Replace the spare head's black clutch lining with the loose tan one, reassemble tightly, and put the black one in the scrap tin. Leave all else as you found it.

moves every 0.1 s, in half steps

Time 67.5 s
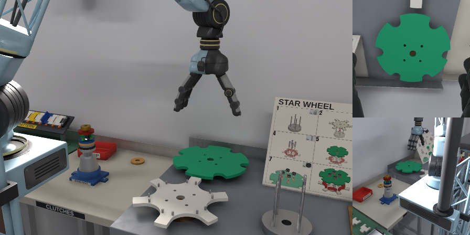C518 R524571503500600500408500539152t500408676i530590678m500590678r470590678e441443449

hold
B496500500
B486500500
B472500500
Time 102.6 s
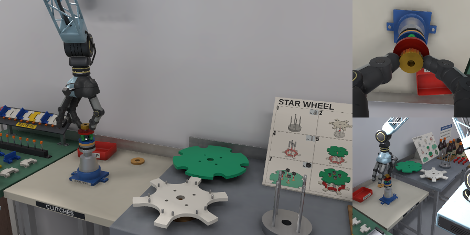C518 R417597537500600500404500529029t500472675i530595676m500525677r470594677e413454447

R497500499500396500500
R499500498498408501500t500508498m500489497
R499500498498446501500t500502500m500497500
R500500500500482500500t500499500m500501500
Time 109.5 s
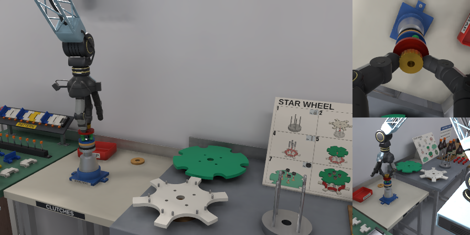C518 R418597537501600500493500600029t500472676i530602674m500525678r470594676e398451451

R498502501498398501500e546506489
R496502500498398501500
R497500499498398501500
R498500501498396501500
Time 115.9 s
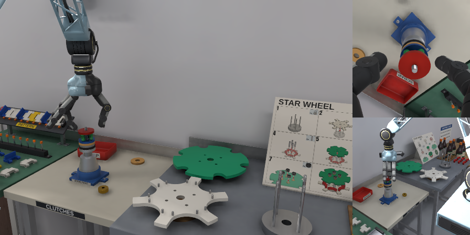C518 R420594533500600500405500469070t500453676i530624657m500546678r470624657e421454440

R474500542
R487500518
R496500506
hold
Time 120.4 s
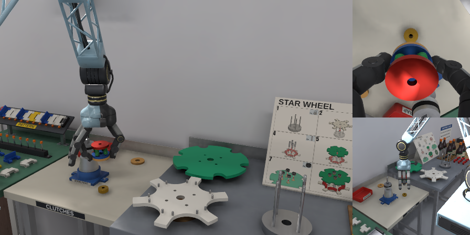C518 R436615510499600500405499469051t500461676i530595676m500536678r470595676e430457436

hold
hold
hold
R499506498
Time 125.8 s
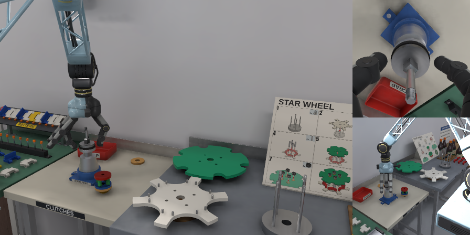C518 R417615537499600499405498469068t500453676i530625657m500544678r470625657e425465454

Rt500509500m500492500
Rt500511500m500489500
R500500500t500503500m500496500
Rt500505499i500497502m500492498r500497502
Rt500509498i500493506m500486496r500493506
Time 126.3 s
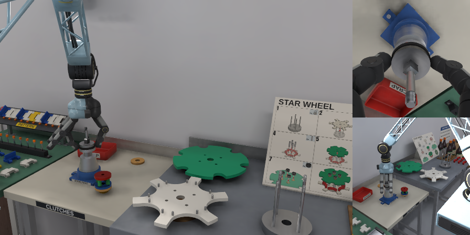C518 R417616536499600500405499469055t500459676i530625657m500537678r470625657e425465454

Rt500511498i500493506m500483496r500492507
Rt500513497i500492506m500482496r500492506
Ri500492506r500492506
R500494500i500492506m500482496r500492506
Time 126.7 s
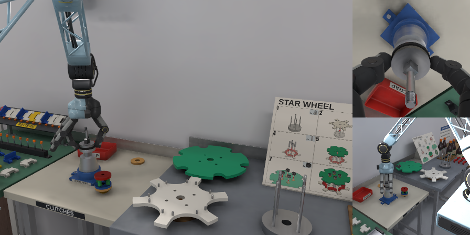C518 R417616536499600500405499469052t500461676i530614665m500536678r470614666e425465455

R500484500i500492505r500492505
R500470500i500492505r500492505e505490482
R500458500i500492505r500496503e502486477
R500442500i500492504r500495503e494478470
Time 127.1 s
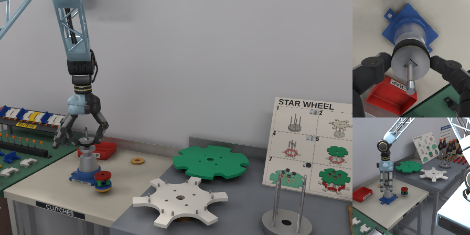C518 R417611536499600500405499469052t500461676i530605671m500536678r470606671e425463452

R500426500e482470464
R497418499i500496502r500499500e480466461
R497420495i500495502r500499500e479466461
R484436486i500495502r500498500e475468463
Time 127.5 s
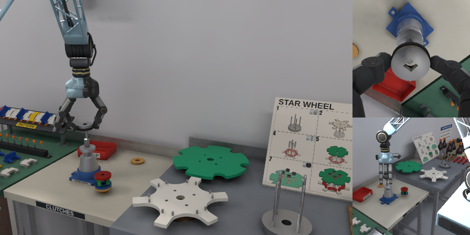C518 R417595536499600500405499469052t500461676i530599675m500536678r470603673e421456444

R467454469r500496502e469466464
R447476451r500495502e460466464
R436492438r500495502e455464464
R433516437499500503500e463476476
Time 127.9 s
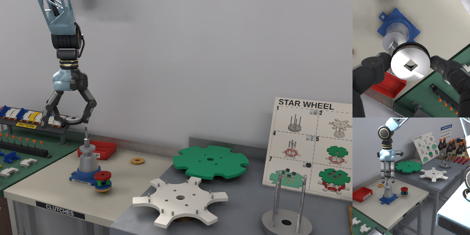C518 R409589529499600500405499469052t500461676i530595676m500536678r470598675e414449436

R443540448
R458570460
R471590472
R475600477
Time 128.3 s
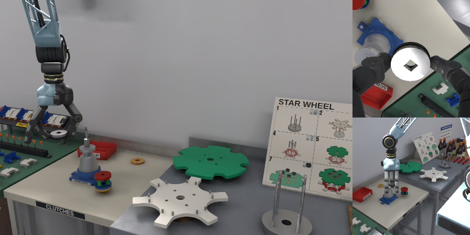C518 R398602518498600500405498469052t500461676i530595676m500536678r470595676e412449439

R479604479
R478604478
R477604480
R477600480
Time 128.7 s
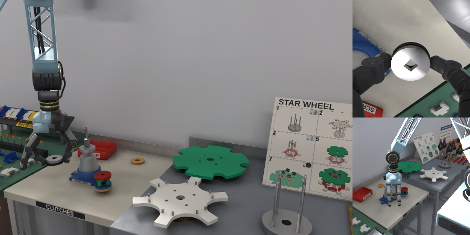C518 R394624514498600499405497469052t500461676i530595676m500536678r470595676e414458453

R480596481
R483580484
R488558488
R495536494
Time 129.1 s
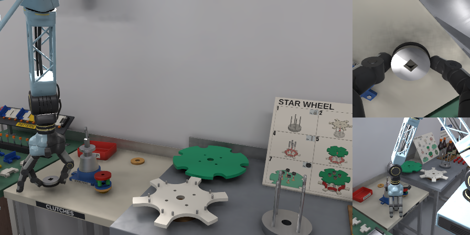C518 R390641511498600499405497469052t500461676i530595676m500536678r470595676e411466467

R497524495
R499516498
R500514500
R500510500
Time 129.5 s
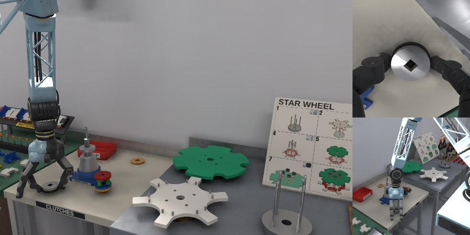C518 R390645510498600499405498469052t500461676i530595676m500536678r470595676e409468470

hold
hold
R500498500
hold
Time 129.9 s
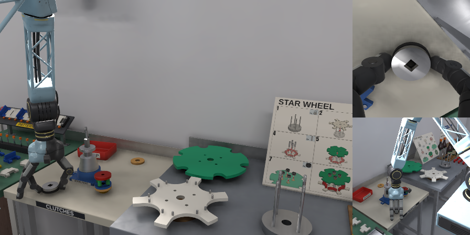C518 R390645511498600500405498469052t500461675i530595676m500536678r470595676e408468471

hold
hold
R500500500
R500502500t500508499m500486497
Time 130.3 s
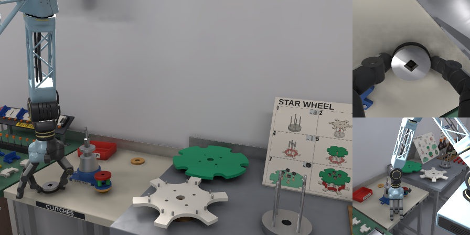C518 R390645511498600500405498469052t500461675i530595676m500536678r470595676e409468470

R500504500t500502500m500496500
R499506498t500499500m500501500
hold
Rt500499500
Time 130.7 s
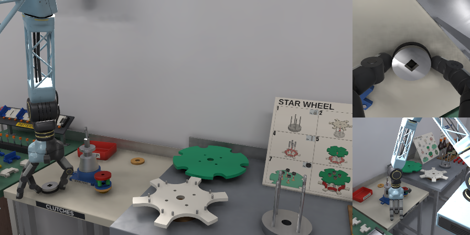C518 R390645511498600500405498469054t500461675i530595676m500538678r470595676e408468471

Rt500498500m500501500
R500502500t500495500m500503500
R500496500t500491501i500511494m500507500r500511494
R502486499t500490501i500520489m500508500r500517491
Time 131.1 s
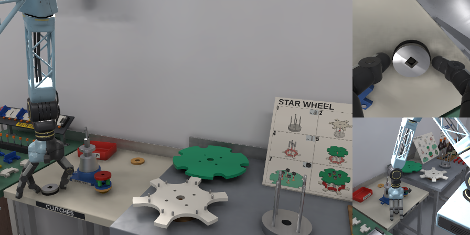C518 R390645511498600500405498469063t500456675i530599674m500542678r470600674e408468471

R501470497t500494501i500520489m500504500r500517490
R499460498500500500500t500499500i500515490r500515490
R498464501i500512491r500513490
R500478500i500509493r500510492
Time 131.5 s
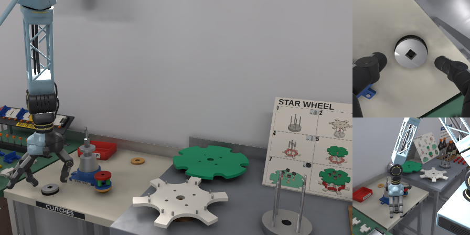C518 R390638510498600500405498469069t500452676i530620661m500545678r470619661e410464465

R500490500r500507494
Ri500502498r500504497
Ri500501499
R500500500
Ri500503497
Rt500498501m500503501
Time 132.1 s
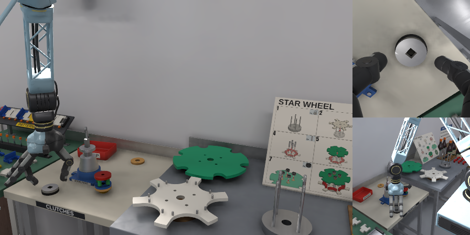C518 R390637510498600499405498469069t500453676i530623659m500545678r470624657e410463464

Rt500487504m500514503
Rt500473504m500529503
Rt500463501m500534500
Rt500468498m500532497
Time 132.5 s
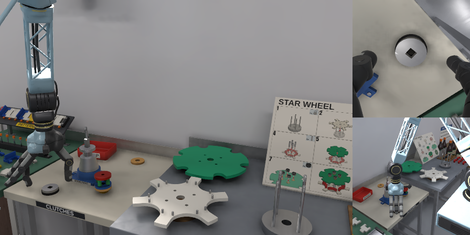C518 R390637510498600499405498469105t500436680i530622659m500565682r470624657e410463464

Rt500479497
Rt500489497
Rt500493497
Rt500497499i500503498
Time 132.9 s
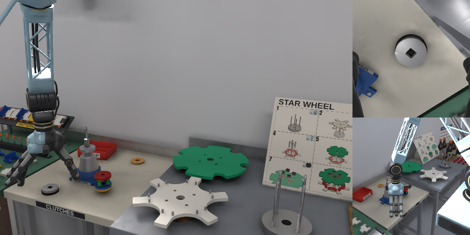C518 R390637510498600499405498469152t500410677i530622659m500590678r470624657e410463464

R501492502t500501499m500497500
R504480503501500497500t500506500m500493500
R507456505502498495500t500510500m500490500
R512430510t500511499m500490499
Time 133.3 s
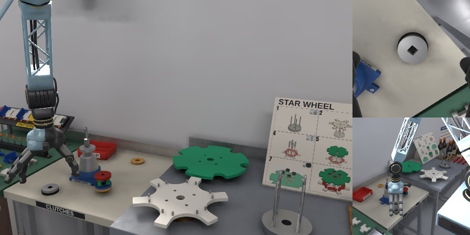C518 R390633511500600500405500468145t500414677i530624657m500583679r470624657e409461461

R515408513t500510499m500490499
R521396514t500508499m500490499
R520392517498498501500t500506500m500489500
R521390521t500506500m500489500
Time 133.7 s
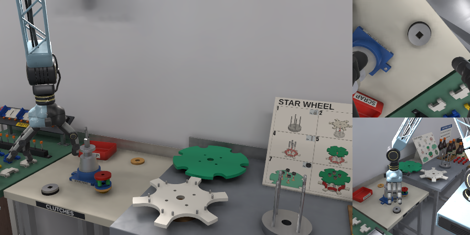C518 R394613514501600500405501467122t500425676i530625657m500570678r470624657e409451445

R530396525498498501500t500507500m500488500
R542402535t500508500m500488500
R554418547500498500500t500508500m500488500
R567436558t500508500m500489501
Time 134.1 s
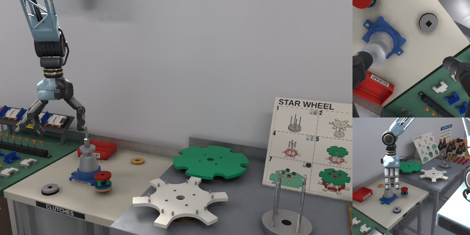C518 R400595519500600500406500466103t500431676i530625657m500558678r470624657e409446434

R578458566500498500500t500509500m500489497
R586478574t500509500m500495500
R588492575500498500500t500509500m500495497
R588498575500498500500t500510500m500497497
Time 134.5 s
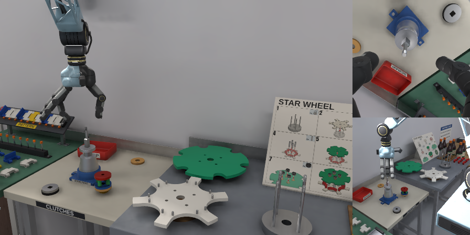C518 R415587533500600500406500465083t500440676i530625657m500547677r470624657e418452439

R586500574t500509500
R586500574501498497500t500509496
R586506574501498497500t500501500m500497499
R586512574502498499500t500504500i500496503m500492499r500496503
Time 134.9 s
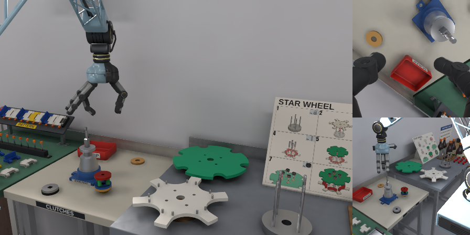C518 R433587548500600499407500463069t500451675i530625657m500543674r470624657e428463449

R581530569502498499500t500502499i500501500m500501500r500501500
R576550563502498499500t500504500i500501500m500499500r500501499
R562572554501498497500t500507499i500498502m500495499r500498502
R549588545501498497500t500501499i500500501m500501500r500501499
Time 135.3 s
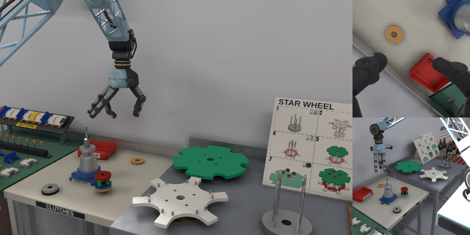C518 R450596563499600499408499462063t500454675i530625657m500540673r470624658e436477460

R533602531502498499500t500504499i500498501m500496499r500498502
R524608522t500499497i500504496m500506501r500502498
R519610515504498498500i500503497
R517610516e523566533
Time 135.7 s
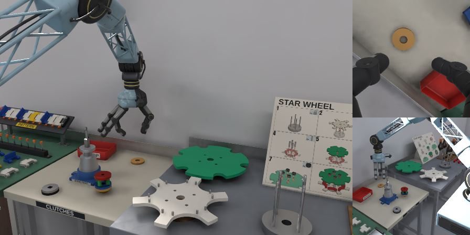C518 R456617568499600499408499461062t500456672i530624657m500541673r470623658e442491469

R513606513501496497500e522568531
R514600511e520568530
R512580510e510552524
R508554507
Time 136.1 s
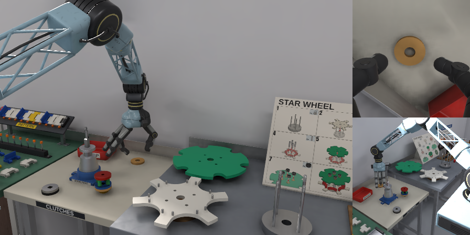C518 R459637571500600499409500459065t500455672i530624657m500543674r470624657e446505475

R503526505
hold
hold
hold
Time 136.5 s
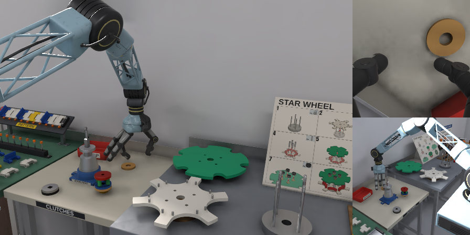C518 R460641572500600500409500459065t500454672i530625657m500543674r470624657e446507476

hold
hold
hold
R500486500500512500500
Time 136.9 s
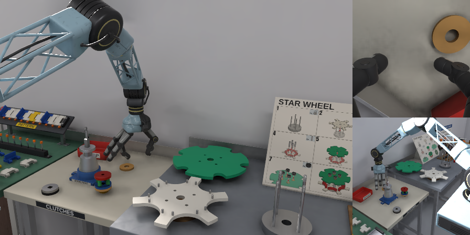C518 R460641572500600500409500459065t500454672i530625657m500543674r470624657e446507476

R500470500501530502500
R499442498501558502500
R498424496500578500500
R490420489500592500500
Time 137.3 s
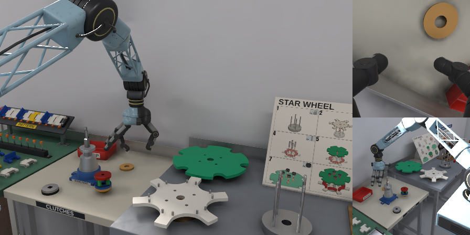C518 R460631571500600500400500494065t500454672i530625657m500543674r470624657e442499475

R479436475500596500500
R469464455500596500500
R459486444500594500500
R460516446500594500500
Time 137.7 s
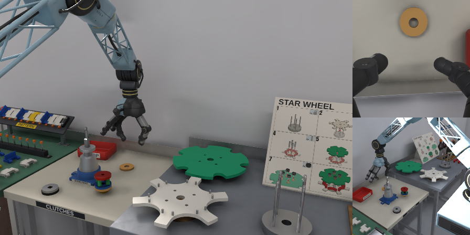C518 R454622564500600501418500558065t500454672i530625657m500543674r470624657e431485472

R471540459498596501500
R483566475498596501500
R493578490500590500500
R497568499500570500500
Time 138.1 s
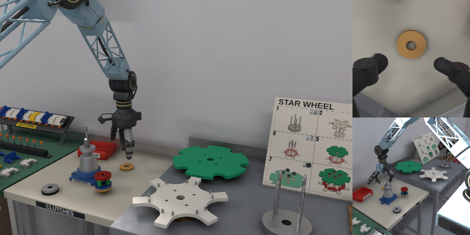C518 R450633558500600500472500596066t500454672i530625657m500543674r470624657e423485478

R500548500500548500500
R500522500500524500500
R499508498
hold
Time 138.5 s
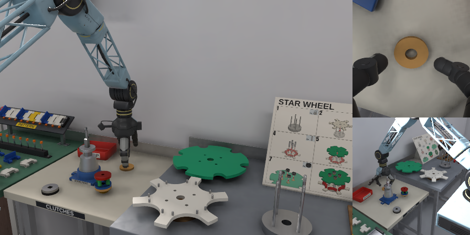C518 R450640558500600500495500600066t500454672i530625657m500543674r470624657e422488482

R500500500502500499500
hold
R500500500500500500500
R500504500t500501498m500499498
